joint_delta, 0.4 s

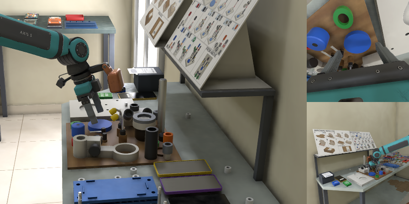R joints -16 -8 120 -19 55 58, 599 89 58, 29 -19 -94, 56 83 0, 90. Camera 51 -1216 637, 47 81 -35, 87 -49 4

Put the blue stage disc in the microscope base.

R510514514497471495500
